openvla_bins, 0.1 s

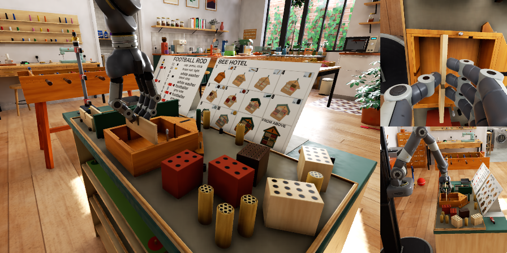R -151 -37 574, 3 89 46, 77 -31 55, 5, tips 0 -15 176, 30 12 178, 0 13 178, -30 12 178. Camera 309, 0 -93 -36

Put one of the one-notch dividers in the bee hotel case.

128 128 128 128 128 128 0 128 128 128 128 128 128 128 128 128 128 128 128
